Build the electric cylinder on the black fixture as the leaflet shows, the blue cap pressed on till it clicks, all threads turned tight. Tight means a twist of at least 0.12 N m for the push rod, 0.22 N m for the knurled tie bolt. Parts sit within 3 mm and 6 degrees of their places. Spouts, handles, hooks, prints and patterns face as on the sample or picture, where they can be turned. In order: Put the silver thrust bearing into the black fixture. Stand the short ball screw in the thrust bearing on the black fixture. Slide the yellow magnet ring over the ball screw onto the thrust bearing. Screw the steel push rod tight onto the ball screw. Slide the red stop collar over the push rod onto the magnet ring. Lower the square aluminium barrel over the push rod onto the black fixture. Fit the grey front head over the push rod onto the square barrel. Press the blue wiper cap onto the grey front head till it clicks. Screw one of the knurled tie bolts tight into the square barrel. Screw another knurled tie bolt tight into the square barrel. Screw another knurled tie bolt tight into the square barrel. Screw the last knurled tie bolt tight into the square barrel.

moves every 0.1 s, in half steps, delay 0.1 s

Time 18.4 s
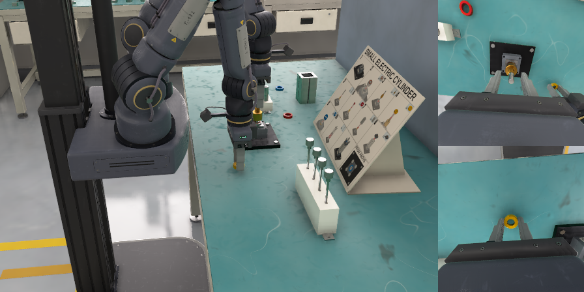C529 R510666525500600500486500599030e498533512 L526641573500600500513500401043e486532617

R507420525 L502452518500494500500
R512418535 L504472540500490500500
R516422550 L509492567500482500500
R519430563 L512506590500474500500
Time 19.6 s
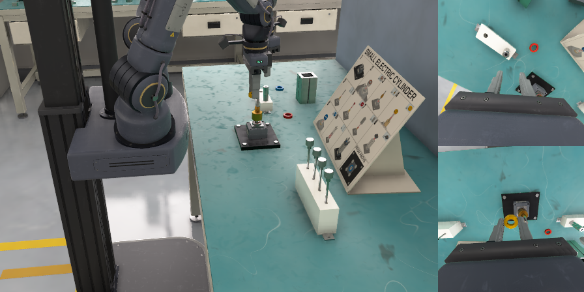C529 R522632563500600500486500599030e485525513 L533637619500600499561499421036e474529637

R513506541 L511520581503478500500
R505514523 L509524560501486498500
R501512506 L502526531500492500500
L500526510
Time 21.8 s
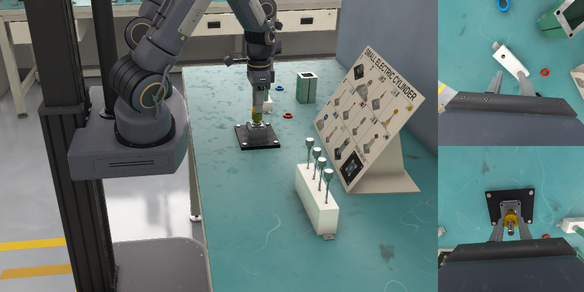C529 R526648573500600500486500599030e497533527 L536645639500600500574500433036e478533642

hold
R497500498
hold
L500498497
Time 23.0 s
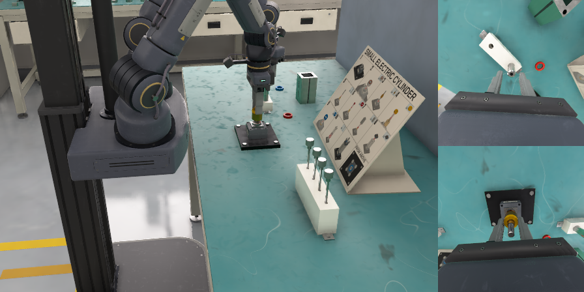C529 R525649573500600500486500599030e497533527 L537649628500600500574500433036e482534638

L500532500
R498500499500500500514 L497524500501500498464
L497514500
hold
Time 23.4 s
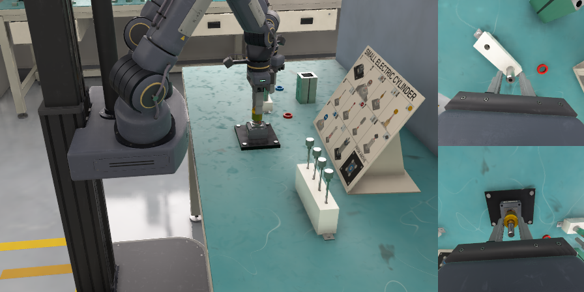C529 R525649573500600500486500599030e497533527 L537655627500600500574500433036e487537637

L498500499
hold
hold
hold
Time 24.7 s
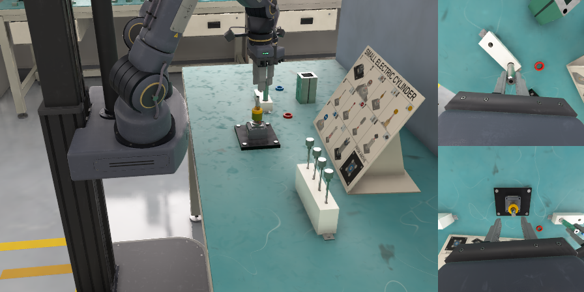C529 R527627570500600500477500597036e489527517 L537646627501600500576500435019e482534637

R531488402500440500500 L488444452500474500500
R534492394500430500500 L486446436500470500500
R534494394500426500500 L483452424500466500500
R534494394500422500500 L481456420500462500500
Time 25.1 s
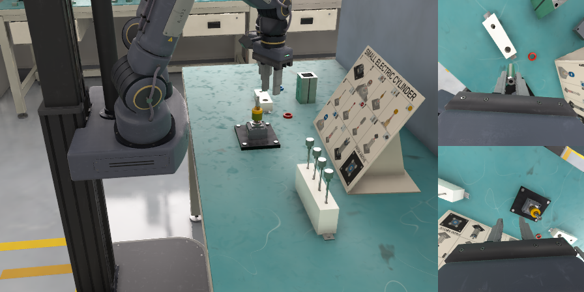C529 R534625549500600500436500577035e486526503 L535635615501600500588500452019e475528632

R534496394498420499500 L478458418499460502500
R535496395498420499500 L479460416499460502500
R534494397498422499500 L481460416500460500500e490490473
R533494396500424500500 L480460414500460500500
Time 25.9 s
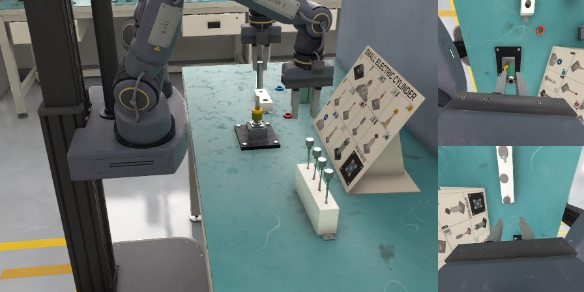C529 R549623505500600500402500481035e482529484 L527619580500600500600500505019e469523619

R512522466500480500500 L491504461500488500500
R503522490 L494512481500494500500
R497516500498500499500 L496510495
hold
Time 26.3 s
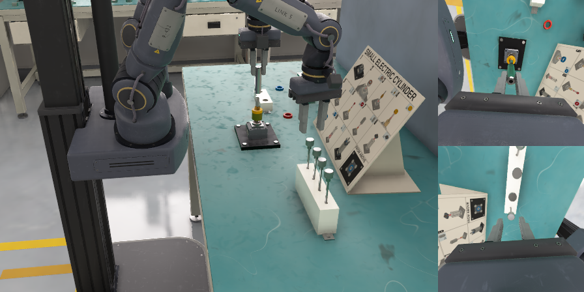C529 R551628498499600501405500469035e484532481 L525620572500600501599500514019e470523613

R498498503
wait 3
R498498503
L498500503
hold
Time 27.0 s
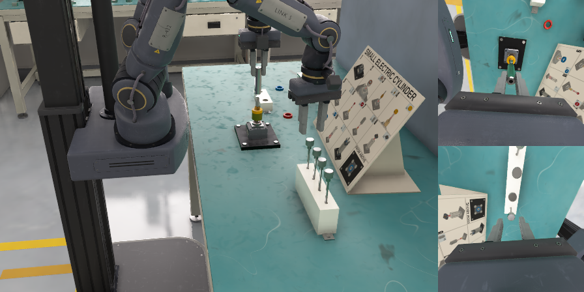C529 R551628498500600500405500469035e485532481 L526620573500600501599500514019e470523613

hold
hold
L498504503498500499500
L499510504
L499514504
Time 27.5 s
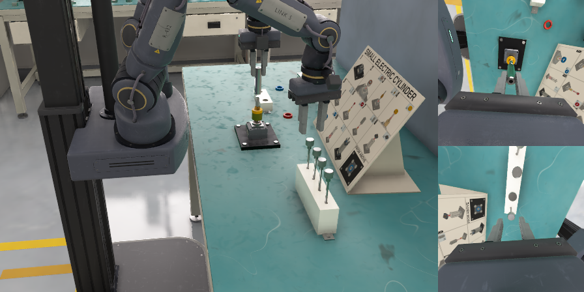C529 R551628498500600500405500469035e485532481 L525621573500600500599500514019e470523613

L498516503
L496524502
L497532500
L499532502
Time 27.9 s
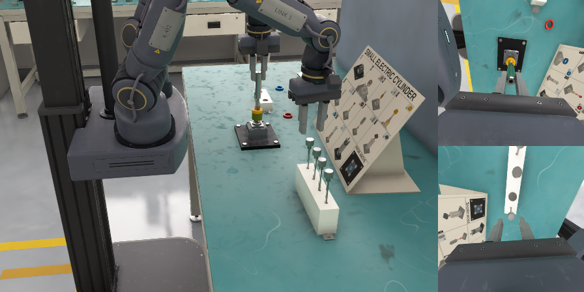C529 R551628498500600500405500469035e485532481 L526625573501600500599499514019e471524612

L499528502
L497520500
L497512500
hold
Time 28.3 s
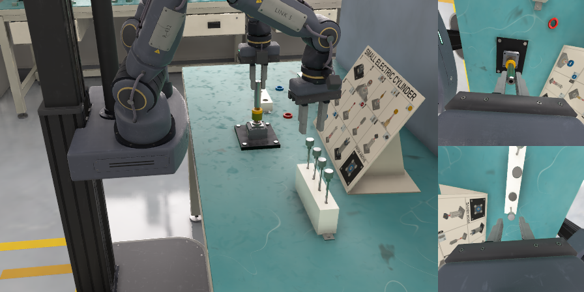C529 R551628498500600500405500469035e485532481 L526631573501600500599499514019e474525610

hold
L499502502498546499500
L499502502498592499500
L499504502500612500500
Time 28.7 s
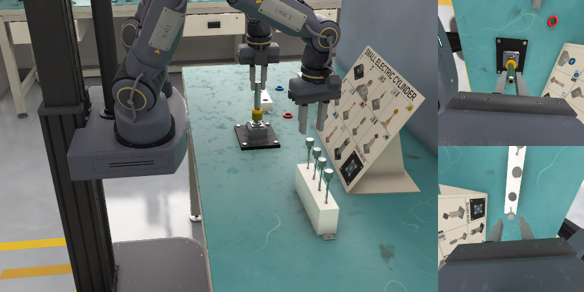C529 R551628498500600500405500469035e485532481 L526631573501600500600499501019e475526611

L499504502500614500500
L499502502500616500500
L499502502500616500500
L499502502500614500500
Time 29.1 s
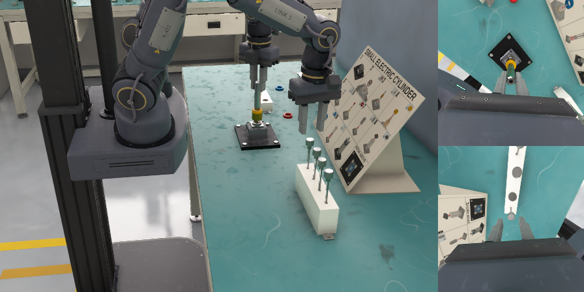C529 R551628498500600500405500469035e485532481 L526631573500600500569500428019e478528617

L497502500500612500500e524518532
L497502500500614500500
L499502502500616500500
L499502502500612500500
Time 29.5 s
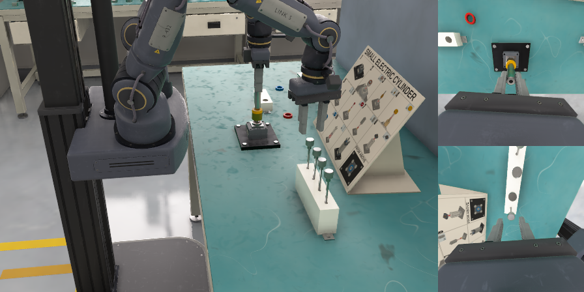C529 R551628498500600500405500469035e485532481 L526632573500600500492500400019e482531623

L499502502500614500500
L499502502500614500500
L497502500500614500500
L496502502500612500500
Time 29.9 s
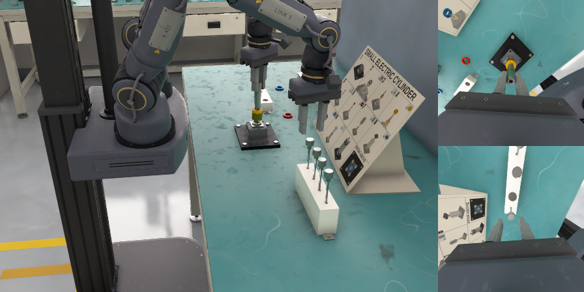C529 R551628498500600500405500469035e485532481 L526632573500600500421499439019e486534628

L498502503500612500500
L498502503500612500500
L498502503501614498500e523528526
L498502503501614498500
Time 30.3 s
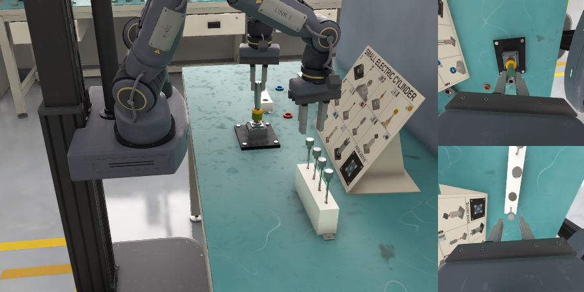C529 R551628498500600500405500469035e485532481 L526632573499600500401499517019e490538633

L498502503500614500500
L499502504500614500500
L499502502501614498500
L499502502500614497500
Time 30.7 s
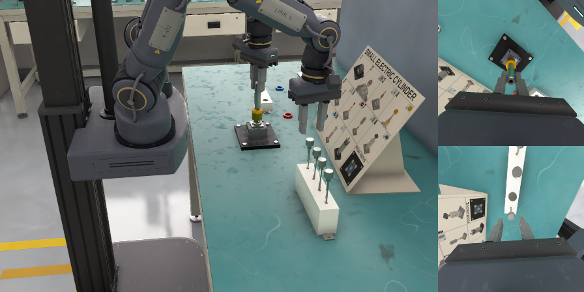C529 R551628498500600500405500469035e485532481 L525632573499600500446500584019e494543638

L500502503498614499500
L500502503498614499500e523536523
L500502503500606497500
L499502502500566497500
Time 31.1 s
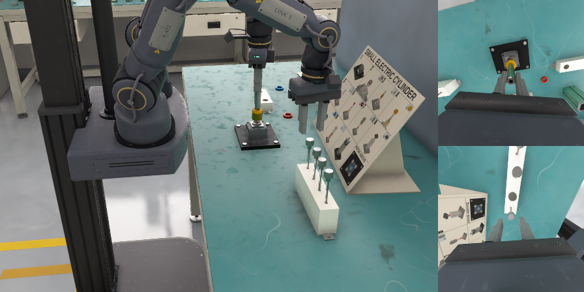C529 R551628498500600500405500469035e485532481 L525632573500600500527500596019e498549642

hold
hold
hold
L497498500500500500500
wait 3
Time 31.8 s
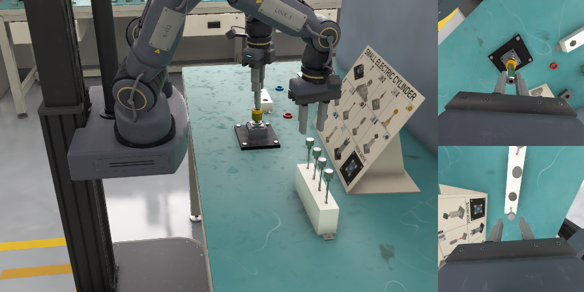C529 R551628498500600500405500469035e485532481 L525632573500600500553500585019e499552644

L499498502500500500510
hold
hold
hold
hold
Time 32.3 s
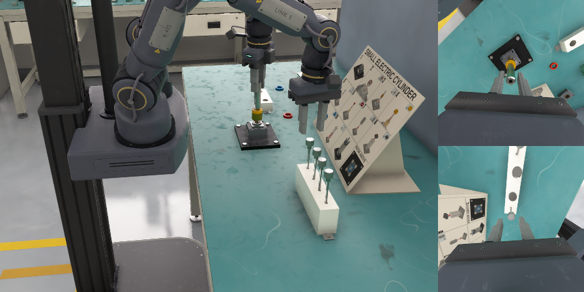C529 R551628498500600500405500469035e485532481 L525632573500600500553500585029e499552644

L497500500
L497500500500496500500
L500500500500484500500
L500498500498460499500
L499498502500426500500
L497498500500402500500
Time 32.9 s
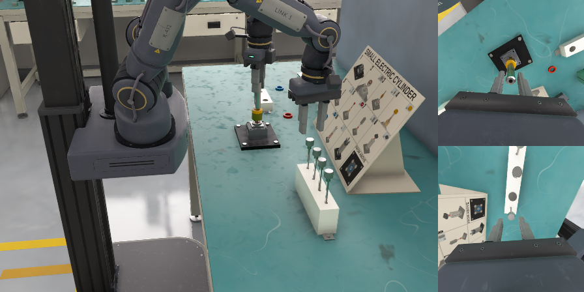C529 R551628498500600500405500469035e485532481 L526632573500600500540500592029e498550643

L497498500500390500500
L497498500500388500500
L499498502500390500500e486478482
L499498502500390500500
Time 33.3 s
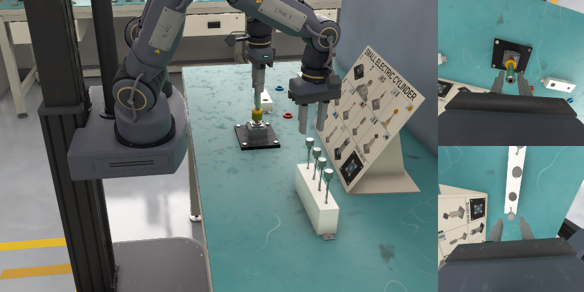C529 R551628498500600500405500469035e485532481 L525632573500600500465500594029e494544639

L499500502500390500500
L497500500500388500500
L497498500500388500500
L497498500500390500500
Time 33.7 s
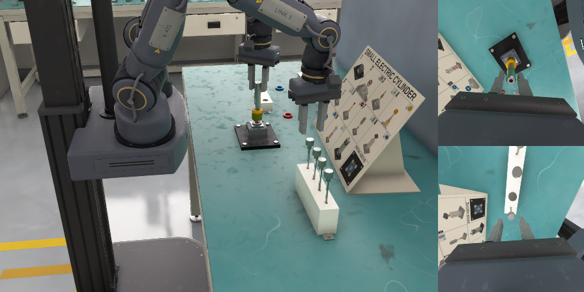C529 R551628498500600500405500469035e485532481 L526632573500600500407500538029e490539634

L497498500500392500500
L497498500500390500500e488486479
L499498502500388500500
L499500502500390500500
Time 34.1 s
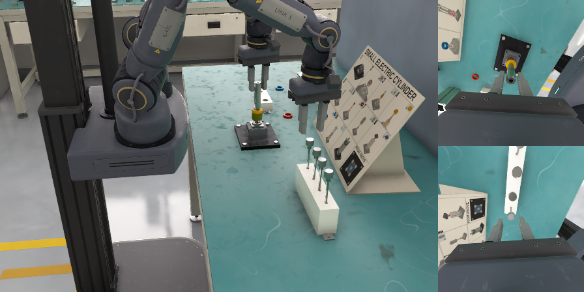C529 R551628498500600500405500469035e485532481 L525632573500600500409500458029e487534630

L497500500500390500500
L497498500500390500500
L499498502500390500500
L499498502500388500500
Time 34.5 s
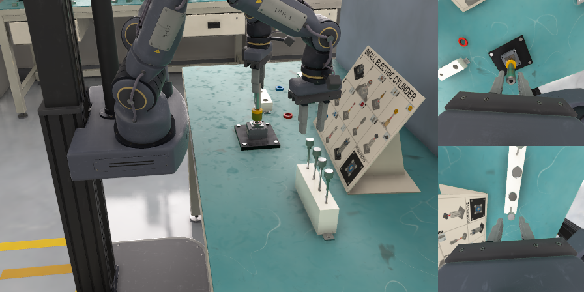C529 R551628498500600500405500469035e485532481 L526632573500600500459500409029e483531624

L497500500500388500500
L497500500500390500500
L499498502500392500500
L499498502500390500500e489492480
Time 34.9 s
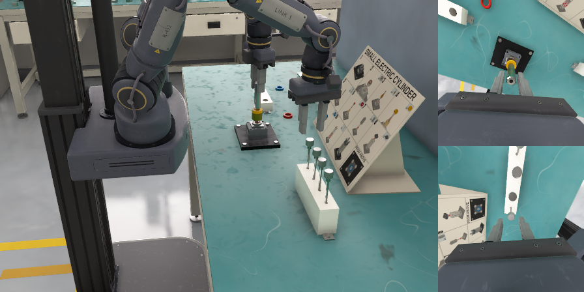C529 R551628498500600500405500469035e485532481 L525632573500600500548500412029e480528618

L497498500500390500500
L497500500500388500500
L497500500500388500500
L499498502500392500500
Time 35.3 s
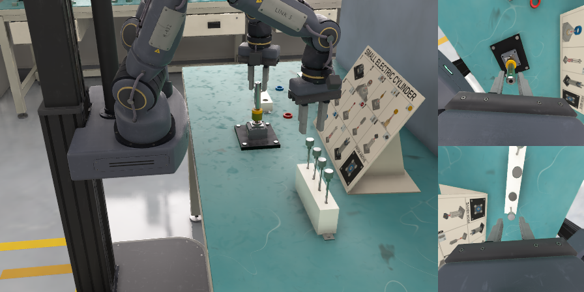C529 R551628498500600500405500469035e485532481 L526632573500600500597500476029e477526613

L499498502500388500500
L499500502500404500487
L497500500500446500500
hold
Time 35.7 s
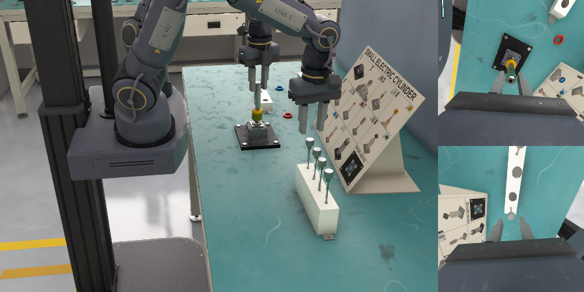C529 R551628498500600500405500469035e485532481 L526632573500600500586500551029e473525607

L498498503501498498500
L498498503
hold
L499498502500500500500
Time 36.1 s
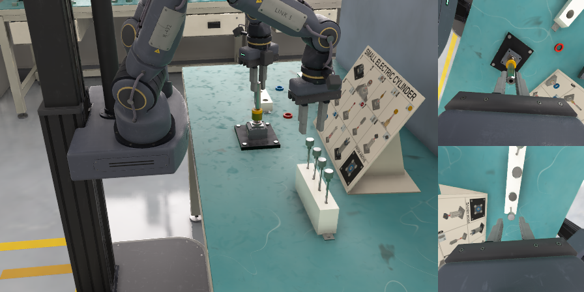C529 R551628498500600500405500469035e485532481 L526632573500600500582500557019e473525606

L499498502500500500496
hold
hold
L497498500500546500500
L497498500498592499500
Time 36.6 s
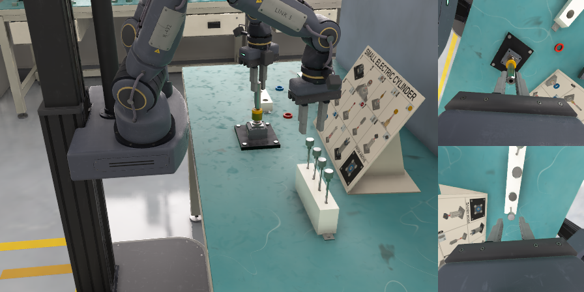C529 R551628498500600500405500469035e485532481 L526632573500600500582500557019e473525606

L498498503498610499500
L499498502498612499500e521510537
L499498502500610500500
L499498502500614500500
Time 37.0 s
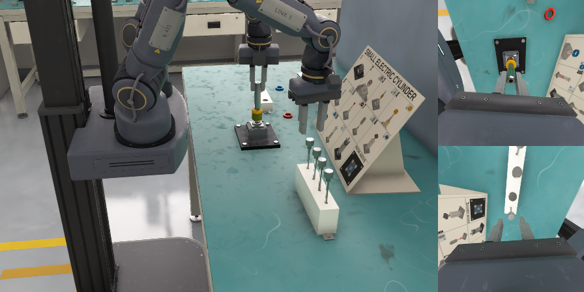C529 R551628498500600500405500469035e485532481 L526632573500600500599500487019e476526612

L499498502498610499500
L499498502498612499500
L497498500500612497500
L497498500501610498500
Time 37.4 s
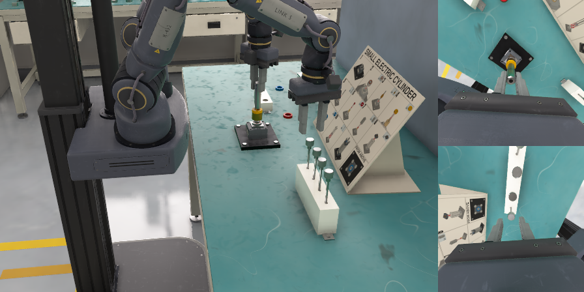C529 R551628498500600500405500469035e485532481 L526632573500600500556500417019e480528618

L499498502500614500500
L499498502500612500500
L499498502498612499500e520518531
L497498500498610499500
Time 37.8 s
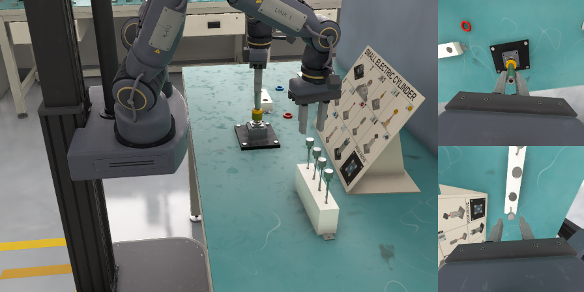C529 R551628498500600500405500469035e485532481 L526632573500600500476500403019e483531623

L499498502500614500500
L497498500500612500500
L497498500500612500500
L497498500498612499500
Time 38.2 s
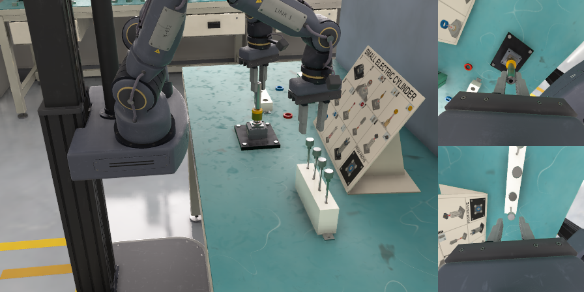C529 R551628498500600500405500469035e485532481 L526632573500600500413500451019e487534629

L499498502500610500500
L497498500500612500500
L497498500500612500500e522526528
L498498503498612499500
